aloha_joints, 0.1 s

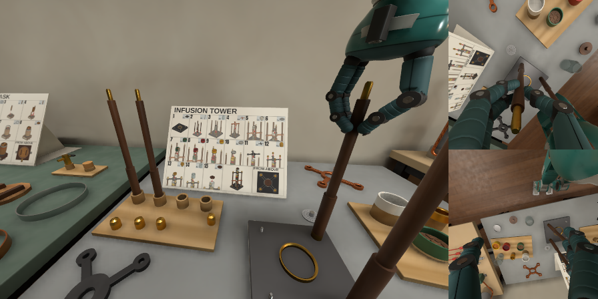R joints 20 124 20 127 -45 92 137, 249 -302 1164, 0 -1 -100, 0 100 -1, 126, tips 0 -75 146, 12 74 147, -12 74 147. L joints 109 13 -77 60 -80 90 -69, 471 -116 1021, 0 -1 -100, -75 -66 0, 3, tips 0 7 144, 12 -14 146, -12 -11 145. Torso joints 482. Base. Head 15 23. Camera 197 25 1074, 89 24 -39, 27 -96 0
[1.906, 0.230, -1.340, 1.048, -1.394, 1.573, -1.207, 0.02, 0.000, 0.007, 0.144, 0.012, -0.014, 0.146, -0.012, -0.011, 0.145, 0.356, 2.163, 0.344, 2.222, -0.778, 1.605, 2.387, 1.00, 0.000, -0.075, 0.146, 0.012, 0.074, 0.147, -0.012, 0.074, 0.147, 0.482, 0.000, 0.000, 0.000, 0.269, 0.401]

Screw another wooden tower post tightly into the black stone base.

[1.905, 0.227, -1.334, 1.046, -1.407, 1.576, -1.389, 0.00, 0.000, -0.015, 0.131, 0.012, 0.006, 0.137, -0.012, 0.005, 0.138, 0.353, 2.163, 0.343, 2.220, -0.779, 1.604, 2.385, 1.00, 0.000, -0.075, 0.146, 0.012, 0.074, 0.147, -0.012, 0.074, 0.147, 0.482, 0.000, 0.000, 0.000, 0.268, 0.401]
